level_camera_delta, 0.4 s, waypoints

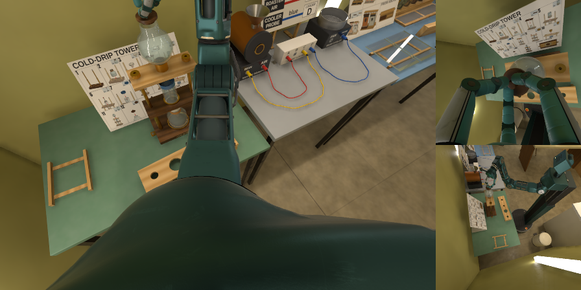R -183 245 514, -51 85 16, 81 53 -25, 9, tips 0 -8 148, 13 7 152, -13 8 152. Base. Camera 1460, 0 88 47, 100 0 0

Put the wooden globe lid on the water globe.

R500511500500500499491t500501500i489494494m511494494 B500500500
